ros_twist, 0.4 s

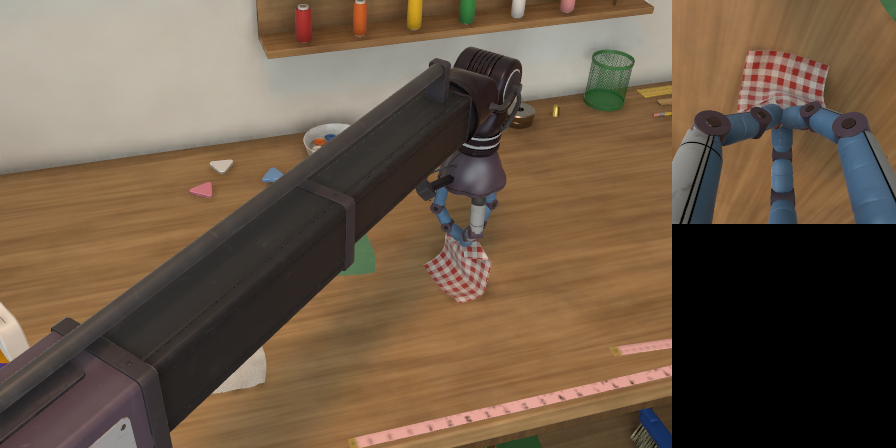R 952 -82 883, -1 1 -100, 80 60 0, 0, tips 0 -9 144, 5 3 142, -8 3 142. Camera 84 -362 1580, 69 39 -60, 49 -87 0

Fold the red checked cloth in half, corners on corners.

twist: {linear: {x: 0.006, y: -0.007, z: -0.001}, angular: {x: -0.02, y: -0.01, z: -0.04}}
gripper: {position: 0.025}
thumb: {thumb_x: 0.000, thumb_y: 0.000, thumb_z: 0.000}
index: {index_x: 0.000, index_y: 0.000, index_z: 0.000}
middle: {middle_x: 0.000, middle_y: 0.000, middle_z: 0.000}
